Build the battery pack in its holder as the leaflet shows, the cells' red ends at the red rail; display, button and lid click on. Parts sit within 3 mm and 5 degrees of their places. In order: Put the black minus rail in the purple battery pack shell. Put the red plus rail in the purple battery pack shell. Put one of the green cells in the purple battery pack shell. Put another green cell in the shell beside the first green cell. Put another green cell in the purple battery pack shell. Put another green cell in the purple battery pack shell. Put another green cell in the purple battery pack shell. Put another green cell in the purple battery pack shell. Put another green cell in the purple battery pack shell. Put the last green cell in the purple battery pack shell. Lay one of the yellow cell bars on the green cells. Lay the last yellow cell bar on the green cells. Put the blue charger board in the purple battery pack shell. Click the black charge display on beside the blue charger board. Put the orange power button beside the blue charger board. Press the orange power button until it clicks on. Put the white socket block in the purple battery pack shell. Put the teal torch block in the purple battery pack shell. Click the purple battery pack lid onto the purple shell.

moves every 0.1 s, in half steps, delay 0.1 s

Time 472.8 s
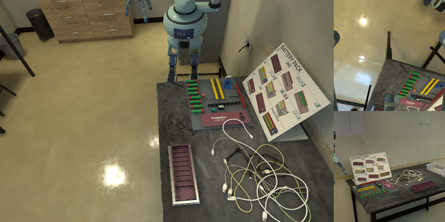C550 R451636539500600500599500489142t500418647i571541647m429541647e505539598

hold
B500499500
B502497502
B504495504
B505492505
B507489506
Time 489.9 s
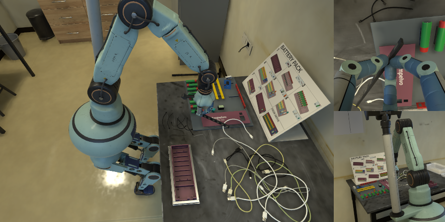C550 R526696405501600500557499582001t500490647i507505645m495505646e468570410

R422500389498566501500
R422500389498566501500
R424502392498564501500
R425504394498562501500
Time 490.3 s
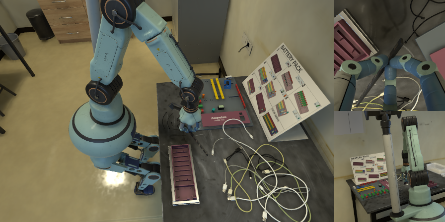C550 R507697378501600501592498539001t500490647i507505645m495505646e459566402

R437512412498552504500
R451524429498542504500
R470526455498526501500
R486522478498512501500
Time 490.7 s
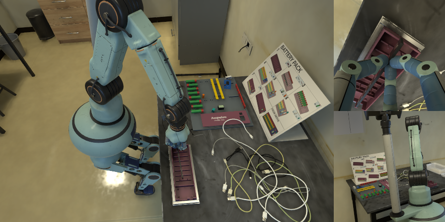C550 R497700363500600501599500511001t500490647i507505645m495505646e458566397

R494514492
hold
hold
hold
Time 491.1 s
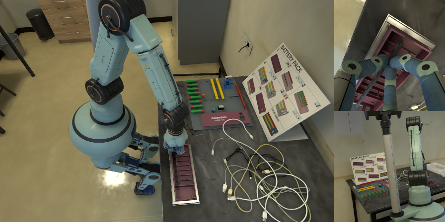C550 R496702361500600500600500508001t500490647i507505645m495505646e460568395

R499504498498500504500
R497506499496500508500
R494508499495500511500
R494510499496500512500
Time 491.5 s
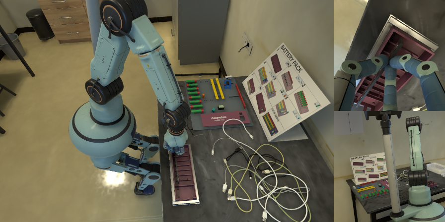C550 R495703361496600498600504508001t500490647i507505645m495505646e461568395

R496510498498500511500
R496510498497500507500
R496510501
R497508502
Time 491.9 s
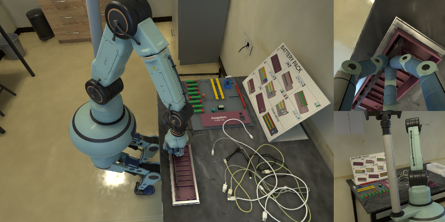C550 R494705361490599496599511507001t500490647i507505645m495505646e464570394

R497506502
R497506502504502499500
R496506501507502500500
R496504498508502502500
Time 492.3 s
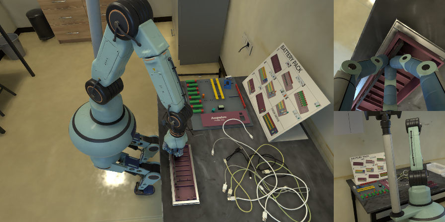C550 R493707361490599498599510507001t500490647i507505645m495505646e465570393

R498502497510502501500
R499502496510500501500
R499502496512498499500
R501504497
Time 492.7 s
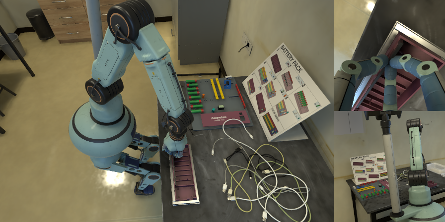C550 R493707361489599505599510507001t500490647i507505645m495505646e466572390

R501506497503500501500
R500504500
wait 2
Rt500511494i490493493m510492492
Rt500503497i497497497m503496496
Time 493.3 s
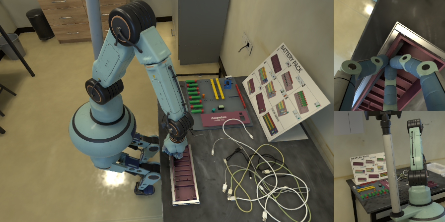C550 R493708361489599508599510508001t500490647i507505645m495505646e467573388

Rt500492499i508503500m491503500
Rt500486500i514507502m485507501
Rt500487501i515507503m484507502
Rt500493501i509505502
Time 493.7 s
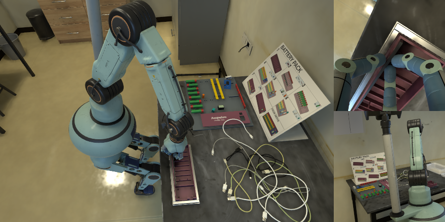C550 R493708361489599508599510508015t500482646i513508645m488508645e467573388

Rt500498500i503502500m496502500
hold
hold
R500498500
R500492500
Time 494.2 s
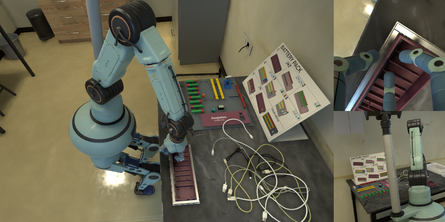C550 R493708361489599508599510508033t500475647i521513646m479512646e467573388

R501480502
R507468507
R520454523
R536448543499500498500
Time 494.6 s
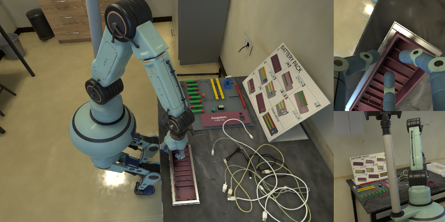C550 R494703362489599508599510508033t500475647i521513646m479512646e465571391

R557460568
R575478587499500498500
R586494597498500497500
R590500604
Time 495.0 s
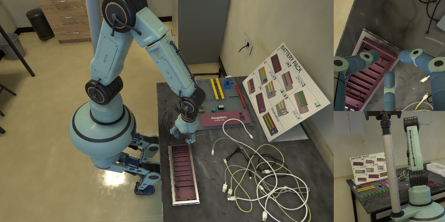C550 R509696380491599505599509508033t500475647i521513646m479512646e463568401

R589502606499500496500
R592502607
R591502605499502496500
R591502605499502496500
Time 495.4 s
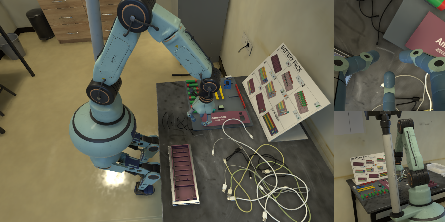C550 R526695400492600504599508508033t500475647i521513646m479512646e469571406

R592502607499500496500
R592502607499500496500
R590502604501500494500
R591502605501500494500
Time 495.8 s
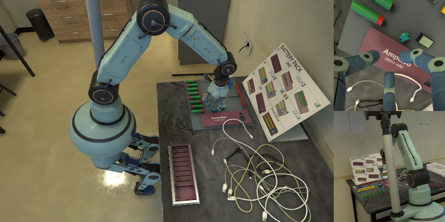C550 R546695423495600502600505507033t500475647i521513646m479512646e480578414

R592504607498500494500
R590508604
R592520607499500496500
R589534602498500494500
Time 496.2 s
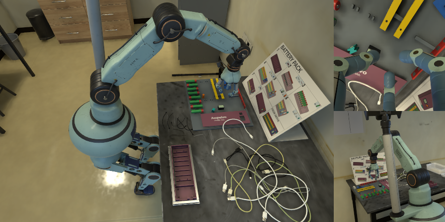C550 R565696446497600501600503507033t500475647i521513646m479512646e491591424

R579550591
R563554573499500496500
R544544548
R525528527
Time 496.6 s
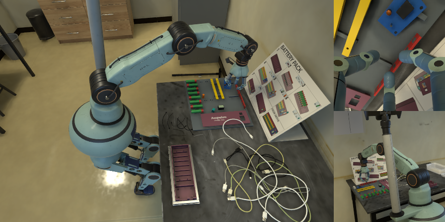C550 R581706464499600499600501507033t500475647i521513646m479512646e503614435

R511514509
hold
hold
hold
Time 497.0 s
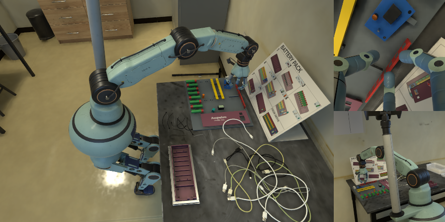C550 R583708466500600500600500507033t500475647i521513646m479512646e505620437

R513504501t500505500i496498500m503498500
R524510501
R523518502t500505500i496497500m503498500
R517522501t500505500i496497500m504498500
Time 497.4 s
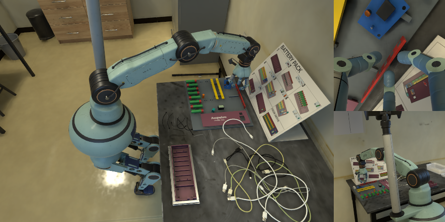C550 R586710466500600500600500507026t500480647i518511646m481511646e507625437

R508520502t500505500i496497500
R503516501t500505500i496498500m504498500
R500508500t500505500i496498500m504498500
Rt500505500i496498500m504498500
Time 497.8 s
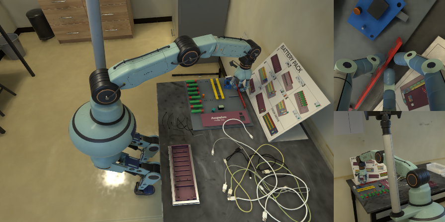C550 R588713467500600500600500507016t500486647i514508647m485509646e508631438

Rt500505500i496497500m504498500
Rt500503500i496497500m504498500
Rt500500499i500500499m504497500
Ri501500499m504497500
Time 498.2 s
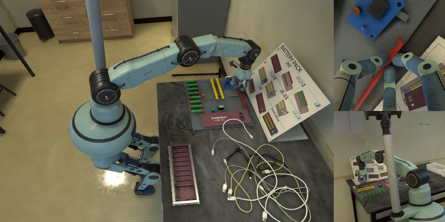C550 R588713467500600500600500507009t500489647i511507647m489507647e508631438

Rt500500499m505497499
Rt500504498i496497498m503498498
Rt500508497i490494496m507495495
Rt500512494i486492492m511492492
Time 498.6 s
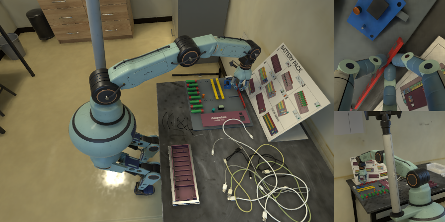C550 R588713467500600500600500507006t500488646i510506646m492506646e508631438

Rt500512494i489492493
Ri492493494m510492493
hold
R500488500i492492495
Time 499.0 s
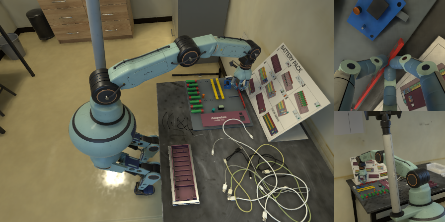C550 R588713467500600500600500507002t500490646i506505645m494505645e508631438

R499472498m509492494
R494448492
R485432481
R469436460
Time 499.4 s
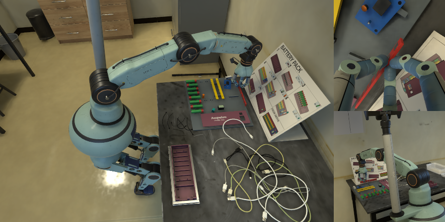C550 R587705465500600500600500507002t500490646i506505645m494505645e507626437

R452450438
R436472418i493492494m508491493
R427490404
R421496399
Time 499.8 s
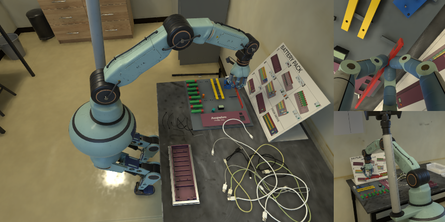C550 R576697451501600500600499507002t500490646i506505645m494505645e499604430

R421498399
R420500397i493492495m507491494
R421500399
R422500400
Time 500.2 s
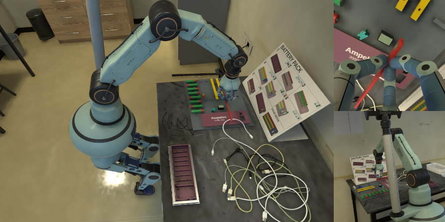C550 R559697429501600500600499507002t500490646i506505645m494505645e488587419

R421500399
R422500400
R422500400
R421500399t499512494i494491495m507491495
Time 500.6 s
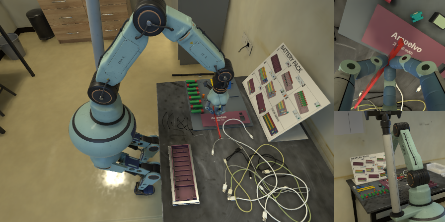C550 R542697406501600500600499507002t500490646i506505645m493505645e478577410

R424500399
R424500399
R423500398
R423500402
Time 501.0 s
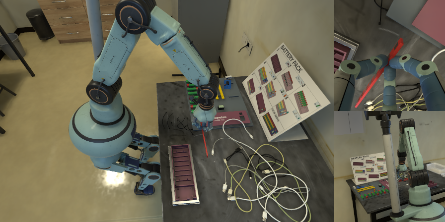C550 R525697384501600500600499507002t500489646i507505645m493505645e469571403

R427504404
R440516420t499513493i495492495
R455526439
R474526464
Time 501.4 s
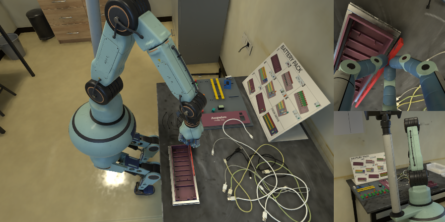C550 R510699366501600500600499507002t500489646i507505645m494505645e464569397

R489520483
R496510493
Rt499513493i496491496m506490495
hold
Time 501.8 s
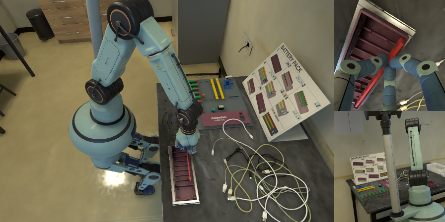C550 R508702362500600500600500507002t500489646i507505645m494505645e466570394

hold
R503502501499498503500
R506506501498498504500
R507508500498498504500
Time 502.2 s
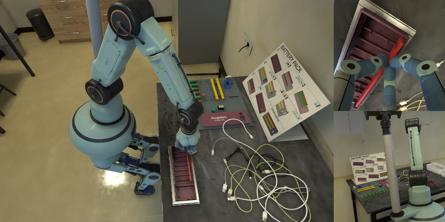C550 R508703362499600499600501508002t500489646i507505645m494504645e466571394

R506510498496498505500
R506510498
R506510501
R503510501498500501500
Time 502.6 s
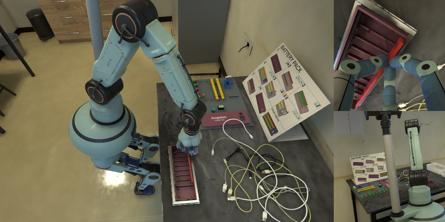C550 R509705362496600497600504509002t500489646i507505645m494504645e469572393

R504508502
R505506504503500501500t500511495i490493494m510493493
R504504502504498499500
R502506499507498500500
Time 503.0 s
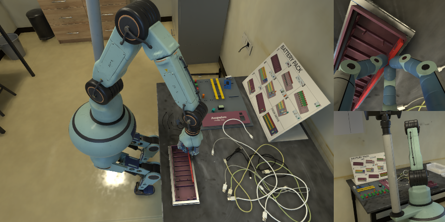C550 R510707363496600498600504509002t500489647i506505645m494505645e471574393

R502504496510498501500
R502500496511500502500
R502500496513500501500
R501502497513500501500
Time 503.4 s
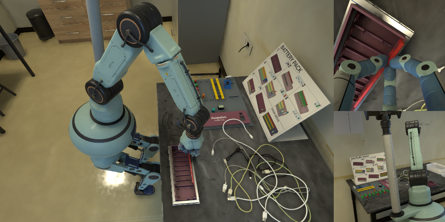C550 R511707362495600505599505510002t500489647i506505645m494505645e472575390

R501504497507500500500
R502506499
R500504500
R500500500
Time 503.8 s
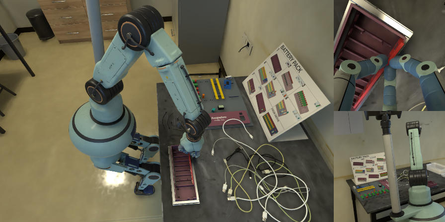C550 R511708362495599510599504510001t500489647i506505645m494505645e473576388

hold
hold
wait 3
Rt500511494m508493494
Rt500505497i496496497m504497497
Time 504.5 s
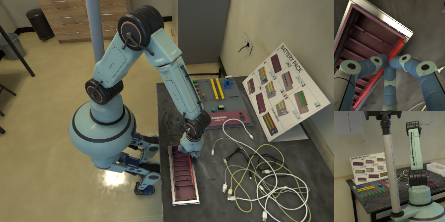C550 R511708362495599510599504510001t500489647i506505645m494505645e473576388

Rt500499500i501500500m499500500
Rt500498500i502501500m498501500
Rt500496500i504502500m496502500
Rt500489500i510506501m488506501
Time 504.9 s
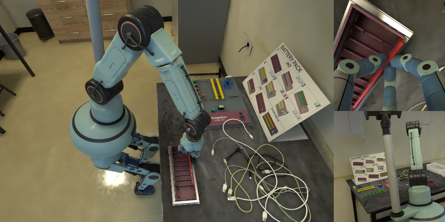C550 R511708362495599510599504510005t500487647i508506645m493505645e473576388

Rt500488499i512506501m484508501
Rt500492499m484508501
Rt500498500m492504501
Rm499500501
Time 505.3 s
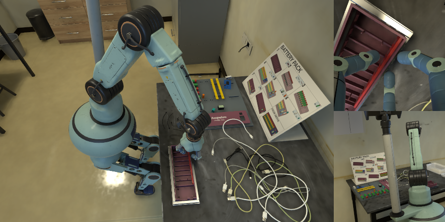C550 R511708362495599510599504510033t500475646i519512646m477513646e473576388

Ri501500501m502499501
R498498501
R498496501
R500488500
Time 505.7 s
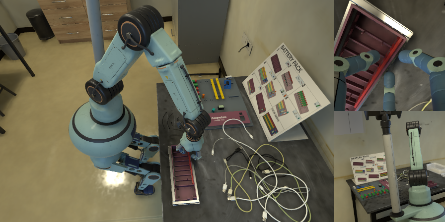C550 R511707362495599510599504510033t500476647i521512647m478513647e473576388

R502478503500498500500
R504462521501486497500
R509448547499470496500
R517454580499448496500
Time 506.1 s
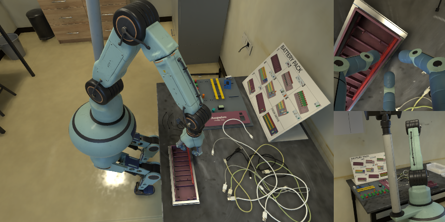C550 R511701365496599509598503518033t500476647i521512647m478513647e469573391

R524474609500428493500
R530490629499414491500
R530500636499410491500
R530516640498406494500
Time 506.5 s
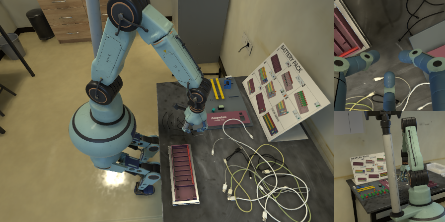C550 R517696389497600505574499567033t500476647i521512647m478513647e464568402

R531534638498408494500
R529550632498412494500
R527560617498422494500
R518552586499444496500
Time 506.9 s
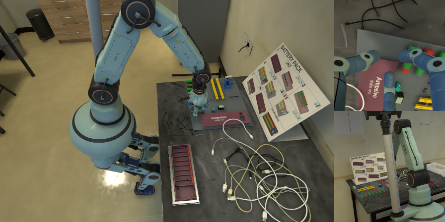C550 R523706421499600500510500599033t500476647i521512647m478513647e472573414

R512538554501464497500
R506520527502482499500
R501508509
R500502500
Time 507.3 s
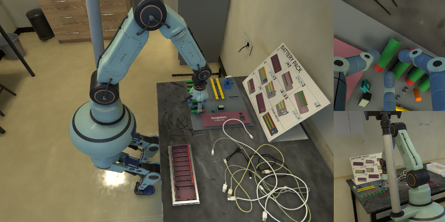C550 R525711428500600500493500600033t500476647i521512647m478513647e477576418

R500502500500500500500
hold
hold
R501508497
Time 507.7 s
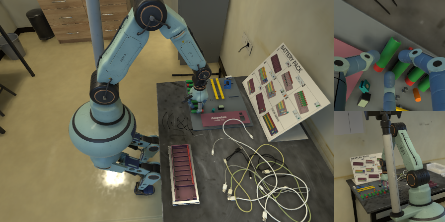C550 R525711428500600500493500600033t500476647i521512647m478513647e477577418

R502522499500498500500
R502526499
R502518499
R500510500
